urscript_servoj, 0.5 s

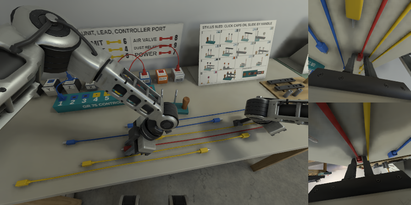R joints 85 65 -122 106 38 -90 -41, 393 -484 15, 13 -75 -65, 99 17 0, 20. L joints 97 -4 -129 100 104 -86 16, 298 92 16, -10 61 -79, -99 -16 1, 26. Torso joints 368. Base. Head 0 48. Camera 119 0 459, 67 0 -74, 0 -100 0
servoj([1.4817, 1.1314, -2.1343, 1.8525, 0.6671, -1.5787, -0.7231]) # right
rq_move(209) # right
servoj([1.6987, -0.0750, -2.2555, 1.7533, 1.8129, -1.4988, 0.2706]) # left
rq_move(195) # left
set_torso([0.368])
set_base([0.000, 0.000, 0.0000])
set_head([-0.0010, 0.8392])

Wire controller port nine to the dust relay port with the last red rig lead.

servoj([1.4634, 1.1334, -2.1184, 1.8455, 0.6582, -1.5747, -0.7276]) # right
rq_move(255) # right
servoj([1.6920, -0.0696, -2.2541, 1.7553, 1.8018, -1.5016, 0.2747]) # left
rq_move(255) # left
set_base([0.000, 0.000, 0.0005])
